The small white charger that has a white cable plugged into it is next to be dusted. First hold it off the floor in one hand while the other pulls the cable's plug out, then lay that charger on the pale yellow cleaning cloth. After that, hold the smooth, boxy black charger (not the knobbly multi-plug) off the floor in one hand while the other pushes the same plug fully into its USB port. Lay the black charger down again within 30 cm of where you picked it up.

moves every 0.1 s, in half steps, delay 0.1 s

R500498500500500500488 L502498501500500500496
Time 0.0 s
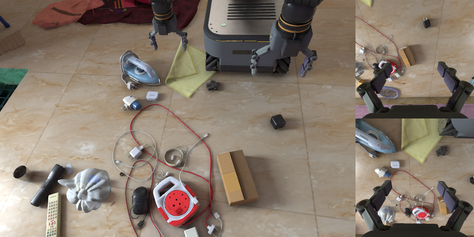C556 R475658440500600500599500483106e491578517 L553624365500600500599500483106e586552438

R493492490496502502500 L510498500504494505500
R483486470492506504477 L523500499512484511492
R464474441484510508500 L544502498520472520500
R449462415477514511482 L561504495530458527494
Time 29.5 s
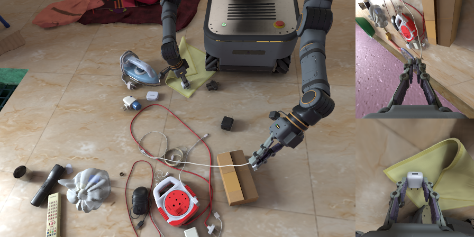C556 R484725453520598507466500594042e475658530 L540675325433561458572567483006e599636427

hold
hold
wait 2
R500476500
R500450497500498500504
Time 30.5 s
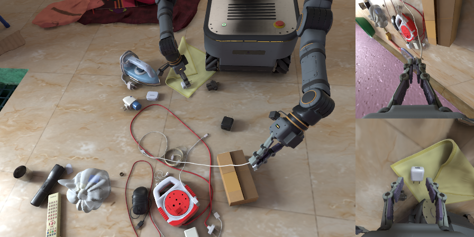C556 R484713449523597507463503593064e466654525 L540675325433561458572567483006e599636427

R472450373489476472500
R471470364488474469504
R475488359488472466500
R482502357489472464500
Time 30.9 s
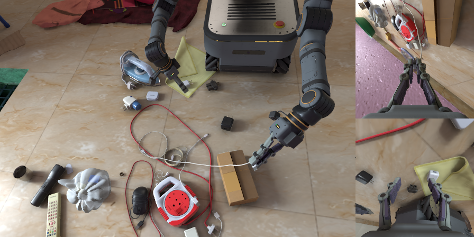C556 R479705429538593506452514587072e470659503 L540675325433561458572567483006e599636427

R498508359491468468500
R518508361493466475500
R550504373497464488500
R581504388502462501500
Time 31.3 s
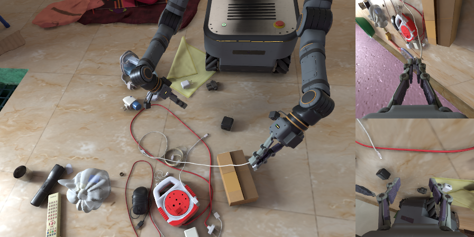C556 R479707406553584510442527576072e478654473 L540675325433561458572567483006e599636427

R608504411505460514500
R624506430508460523500
R634508450506462529500
R637510462503464532500
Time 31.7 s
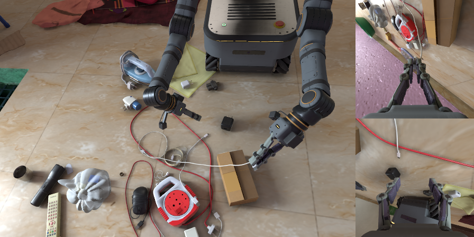C556 R495708391545586524425521562072e494646454 L540675325433561458572567483006e599636427

R637510472501468533500
R633508479499470532500
R612504483497476528500
R588502488496482522500
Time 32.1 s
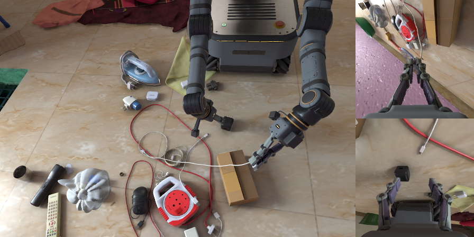C556 R515709387526591531413508549072e508644449 L540675325433561458572567483006e599636427

R556500494
R531500498498494506500
hold
hold
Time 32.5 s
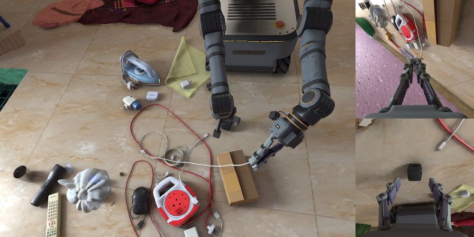C556 R527710386514594532409500542072e518642448 L540675325433561458572567483006e599636427

hold
R500498500
hold
hold
hold
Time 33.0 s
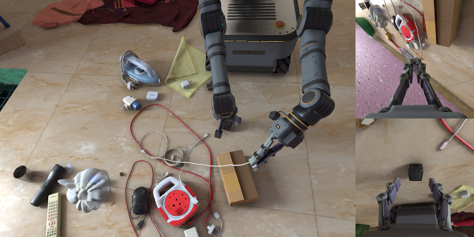C556 R527710385514594532409500541072e518642447 L540675325433561458572567483006e599636427

R503516510499502502497
R507536518
R508556526497502500500
R508564526
R506562522
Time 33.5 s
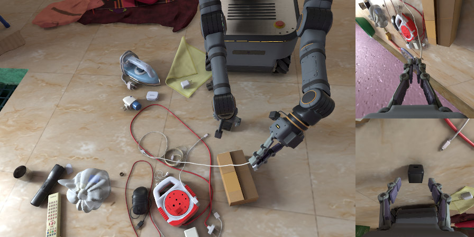C556 R528716388514594531409500542069e518645450 L540675325433561458572567483006e599636427

R504554518
R503534512
hold
hold
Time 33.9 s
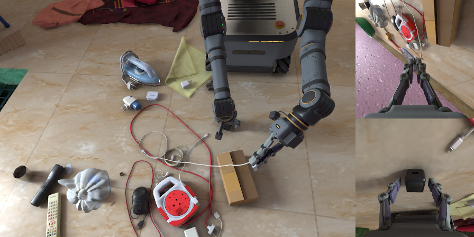C556 R528724390514594531409500542069e518645450 L540675325433561458572567483006e599636427

R500500503500500500460
R499498502500500500460
R499498502500500500460
hold
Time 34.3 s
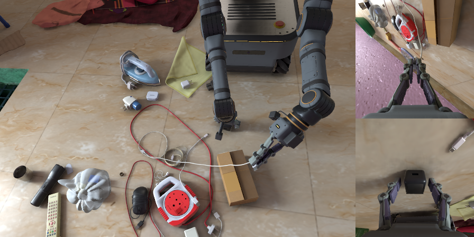C556 R529725391514594531409500542066e518645451 L540675325433561458572567483006e599636427

R499498502500500500460
R500498503500500500460
R500498503500500500490
R500498503500500500490
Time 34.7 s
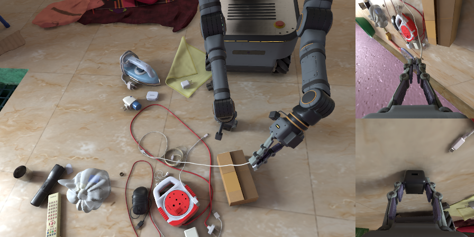C556 R528725391514594530409500542045e518645451 L540675325433561458572567483006e599636427

R500498503500500500490
hold
hold
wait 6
R496476495
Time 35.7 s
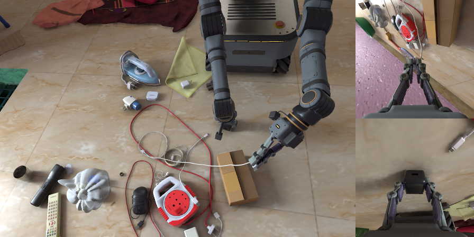C556 R529725391514594530409500542045e518646451 L540675325433561458572567483006e599636427

R494452485500502500500
R486422475503514500500
R481408471508530499500
R476412475515552496500
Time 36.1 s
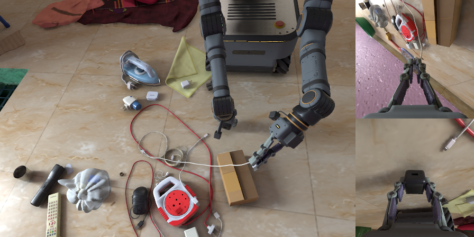C556 R527715387516594531412500548045e517644450 L540675325433561458572567483006e599636427

R475424479521568495500
R476438482524578495500
R479442482526582495500
R481446481528584496500
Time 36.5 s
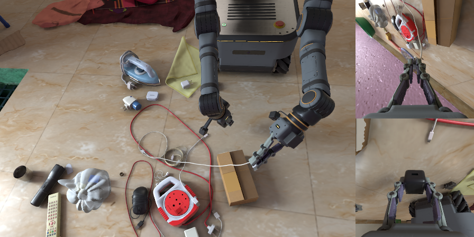C556 R523704384531589532438494578045e510640446 L540675325433561458572567483006e599636427

R484446478527584497500
R488446476528584499500
R491446476528584499500
R492444474530584500500
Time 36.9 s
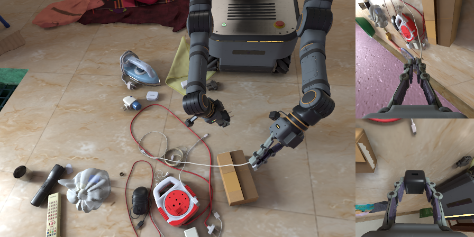C556 R521696380547584527480480596045e505637445 L540675325433561458572567483006e599636427

R490444473530584500500 L502496504501502498500
R491446471532584501500 L506492519506504499500
R491446471533584499500 L511488538513510500500
R491446468533584499500 L518484563522514501500
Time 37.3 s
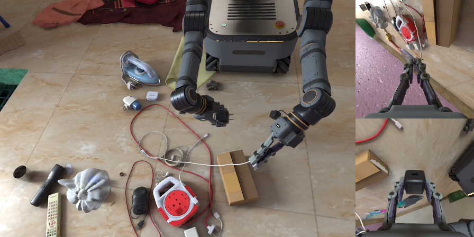C556 R519687375557581517525464590045e501638446 L540674327433563461572567483006e600637428

R491446468534582498500 L522482581527520500500
R492446467534582498500 L522480591532522501500
R491446466535582496500 L521478595534524501500
R491448466534582495500 L516478596534524501500
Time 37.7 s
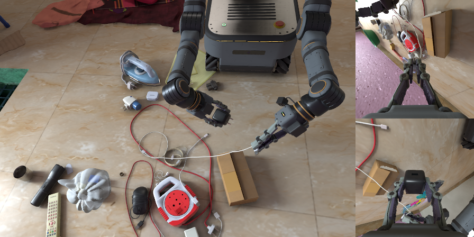C556 R518679369562578504561449561045e498639447 L544671340429567478570570487006e602643432

R491452466532582494500 L509478596533524499500
R491466468531584495500 L499480596533524499500
R491480471531584495500 L490480594532522501500
R492490477530584497500 L480480595532522501500
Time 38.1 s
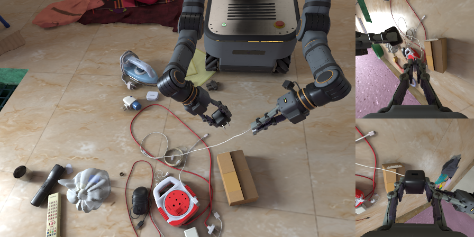C556 R517673364563577491577440523045e497641448 L545668354428569497569572490006e603645433

R493496482528584496500 L473480594530522500500
R494500488526584495500 L467480585527520500500
R498504493523582492500 L469482572523516499500
R523498489518566493500 L479488549516512502500
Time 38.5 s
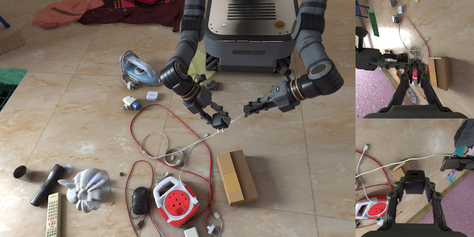C556 R515673361555579473574439471045e499648454 L540665369429568517568573495006e599647436

R550490483511548496500 L487492530
R568482476 L495496514504504501500
R564482478503512500500
R546484485
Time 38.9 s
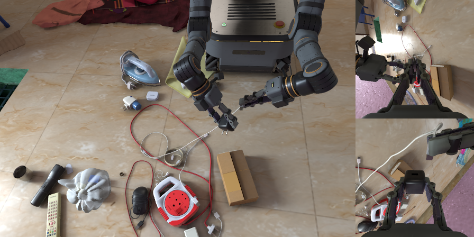C556 R524671358550580466565440453045e507650455 L538665373429567522568574495006e598647437

R527490490
R512494497
hold
hold
